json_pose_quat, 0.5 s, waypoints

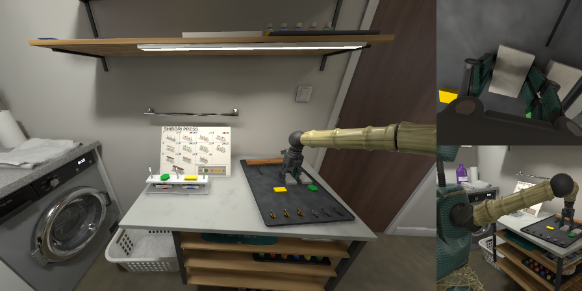R 731 -532 25, 1 0 -100, -10 -99 0, 66. Base. Camera 141 -18 538, 89 -16 -43, -18 -98 0
{"arm": {"position": [0.731, -0.532, 0.025], "rotation": [0.000, 0.999, -0.051, 0.003], "gripper": 0.066}, "base": [0.000, 0.000, 0.000]}

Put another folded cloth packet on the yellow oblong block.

{"arm": {"position": [0.731, -0.532, 0.039], "gripper": 0.051}}
